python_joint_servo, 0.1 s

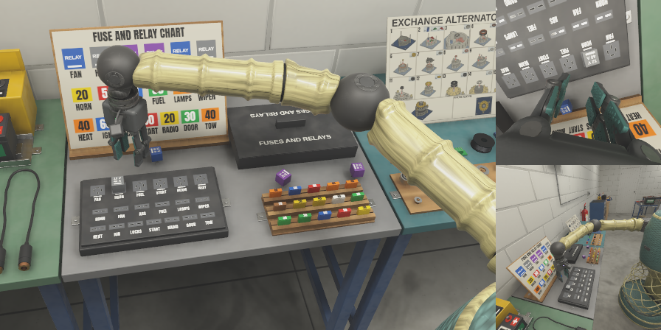R joints 96 6 88 57 96 92 -71, 920 108 908, 0 0 -100, 85 52 0, 41. Torso joints 524. Base. Camera 109 450 1747, 53 -46 -71, -60 -79 6
arm.servo_j([1.671, 0.104, 1.528, 0.989, 1.673, 1.599, -1.234])
arm.gripper.move(0.041)
torso.move(0.524)
base.move(0.000, 0.000, 0.000)

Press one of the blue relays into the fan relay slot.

arm.servo_j([1.666, 0.132, 1.536, 0.982, 1.664, 1.605, -0.990])
